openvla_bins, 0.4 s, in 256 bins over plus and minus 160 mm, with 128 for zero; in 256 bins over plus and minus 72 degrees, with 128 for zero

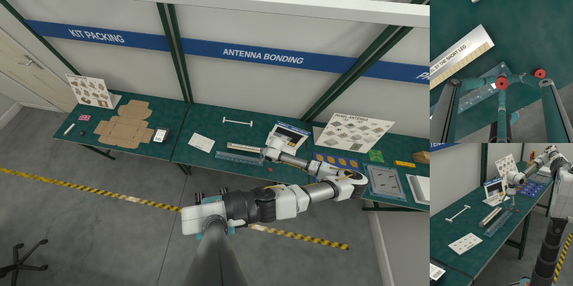R 374 136 1141, 1 41 91, 28 87 -39, 21, tips 0 -16 199, 16 9 199, -13 9 199. Base. Camera 1159, -1 -42 -91

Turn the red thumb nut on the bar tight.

127 128 128 128 162 204 9 128 132 126 123 126 126 132 125 126 128 128 128
